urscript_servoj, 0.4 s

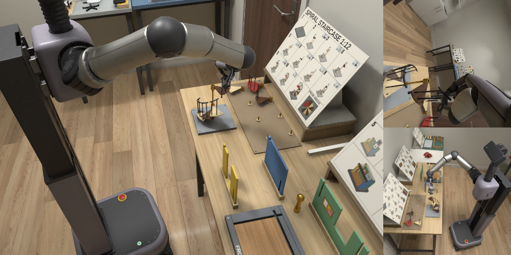R joints 131 38 19 88 16 -51 -137, 531 -138 236, 35 26 -90, -25 95 18, 0, tips 15 31 90, 16 42 91, 6 38 53, -8 37 47. Torso joints 831. Base. Camera 39 -964 856, 29 69 -67, 90 -43 -5
servoj([2.2915, 0.6681, 0.3341, 1.5438, 0.2844, -0.8874, -2.3850])
rq_move(255)
set_thumb([0.015, 0.031, 0.090])
set_index([0.016, 0.042, 0.091])
set_middle([0.006, 0.038, 0.053])
set_ring([-0.008, 0.037, 0.047])
set_torso([0.831])
set_base([0.000, 0.000, 0.0000])

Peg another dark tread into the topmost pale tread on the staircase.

servoj([2.1945, 0.6507, 0.3709, 1.4802, 0.2682, -0.9230, -2.4529])
set_thumb([0.016, 0.035, 0.089])
set_index([0.017, 0.038, 0.089])
set_middle([0.006, 0.038, 0.052])
set_ring([-0.008, 0.036, 0.047])
set_base([0.000, 0.000, 0.0003])
